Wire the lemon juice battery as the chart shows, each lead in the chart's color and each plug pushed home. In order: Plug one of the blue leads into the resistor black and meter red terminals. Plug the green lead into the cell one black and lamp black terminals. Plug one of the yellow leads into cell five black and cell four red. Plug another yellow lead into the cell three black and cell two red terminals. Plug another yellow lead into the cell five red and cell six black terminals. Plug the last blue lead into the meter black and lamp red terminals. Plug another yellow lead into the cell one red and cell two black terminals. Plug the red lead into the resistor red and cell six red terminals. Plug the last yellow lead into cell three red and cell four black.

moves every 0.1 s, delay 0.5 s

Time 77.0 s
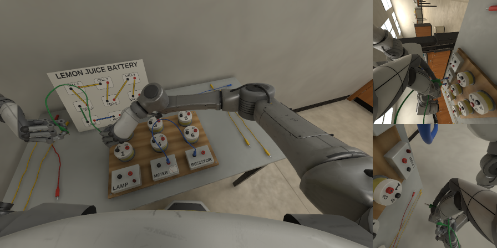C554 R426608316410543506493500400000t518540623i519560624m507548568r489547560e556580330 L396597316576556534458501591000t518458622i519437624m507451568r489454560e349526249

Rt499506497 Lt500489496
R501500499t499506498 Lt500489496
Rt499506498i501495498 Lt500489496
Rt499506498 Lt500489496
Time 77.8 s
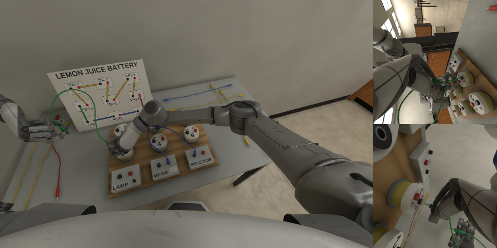C554 R423625315409542505494500400000t518540622i519561623m507549567r489547560e552591325 L396597316576556534458501591000t518458622i519437624m507451568r489454560e349526249

R503499499t499506498 Lt500489496
Rt499506498 Lt500489496
Rt499506498 Lt500489496
Rt499506497 Lt500489496
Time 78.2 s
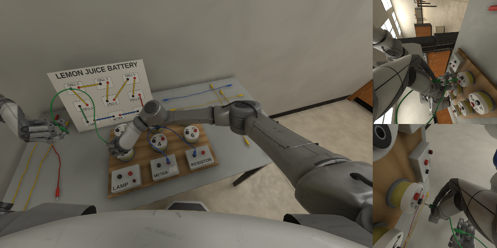C554 R423625315410542505494500400000t518540622i519561624m507549567r489547560e552591325 L396597316576556534458501591000t518458622i519437624m507451568r489454560e349526249

Rt499506497 Lt500489496
R500501498t499506497 Lt500489496
R499503497t499506498 Lt500489496
R500503498t499506498 Lt500489496
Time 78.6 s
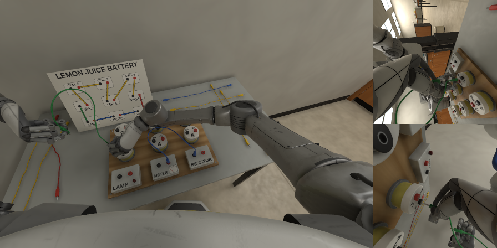C554 R423625315410542505494500400000t518540623i519561624m507549567r489547560e552591325 L396597316576556534458501591000t518458622i519437624m507451568r489454560e349526249

R501502499t499506498 Lt500489496
R502503499t499506498 Lt500489496
R502503499t499506498 Lt500489496
R502503499t499506498 Lt500489496i503513493
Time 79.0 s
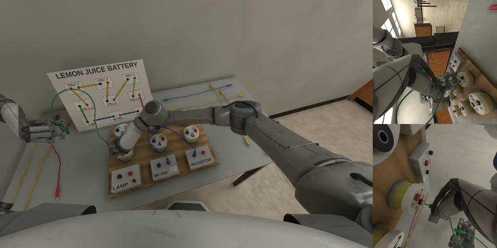C554 R423626315410542505494500400000t518540622i519561624m507549567r489547560e552591325 L396597316576556534458501591000t518458622i519437624m507451568r489454560e349526249

R502503499t499506497 Lt500489496
R502502499t499506497 Lt500489496
R503501500t499506497 Lt500489496
R505501500t499508497i501493497 Lt500489496
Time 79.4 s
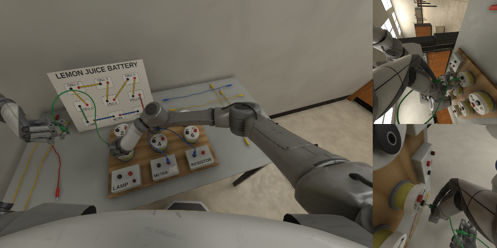C554 R423628315410542505494500400000t518540623i519561624m507549567r489547560e552593325 L396597316576556534458501591000t518458622i519437624m507451568r489454560e349526249

R505502500t499509496i501492496 Lt500489496
R503504499t499511496i502491495 Lt500489496
R502505499t499512495i502489494 Lt500489496
R502505499t499513495i502488494 Lt500489496
